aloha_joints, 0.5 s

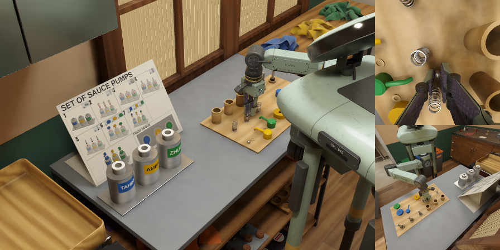R joints 73 102 -81 116 -76 93 -48, 642 -94 29, 0 0 -100, 100 6 0, 12. Torso joints 610. Base. Camera -486 831 1042, 70 -39 -60, -50 -86 -3
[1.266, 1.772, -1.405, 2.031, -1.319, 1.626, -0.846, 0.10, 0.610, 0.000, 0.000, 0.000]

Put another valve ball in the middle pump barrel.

[1.200, 1.853, -1.309, 1.967, -1.209, 1.692, -0.809, 0.08, 0.610, 0.000, 0.000, 0.000]
